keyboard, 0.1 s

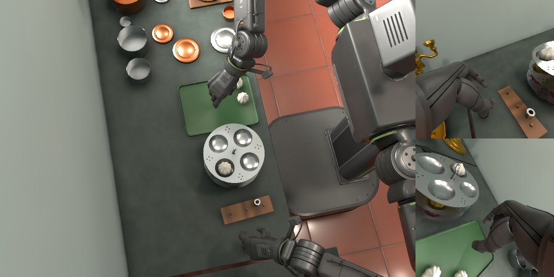R 43 1252 473, -1 100 -1, -71 -1 -70, 27, tips 13 12 105, 13 67 106, 5 37 62, -8 33 56, -18 33 50. L 115 1271 108, -9 88 46, 98 0 20, 17, tips 13 -19 105, 13 -60 105, 5 -37 62, -8 -34 55, -18 -33 50. Base. Camera 1402, 0 96 27, 100 0 0

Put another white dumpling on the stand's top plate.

R> f14 w19 q3
